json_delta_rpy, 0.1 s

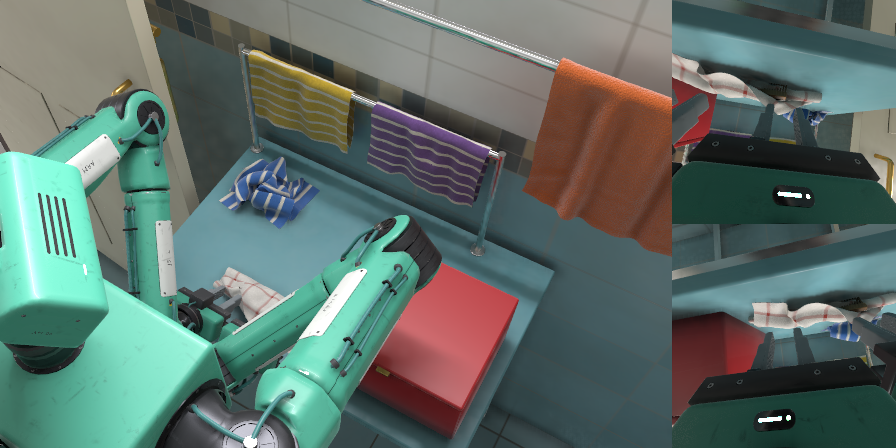R 396 -27 56, 79 0 -61, -1 100 -1, 28. L 403 99 52, 83 0 -56, 0 100 -1, 29. Base. Camera -87 -480 1328, 48 31 -82, 53 -85 -1

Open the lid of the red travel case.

{"right": {"position": {"x": -0.8, "y": -0.1, "z": 0.9}, "rotation": {"roll": -0.1, "pitch": 0.5, "yaw": -0.2}}, "left": {"position": {"x": -2.6, "y": -0.2, "z": -2.1}, "rotation": {"roll": -0.1, "pitch": 0.7, "yaw": 0.0}}}
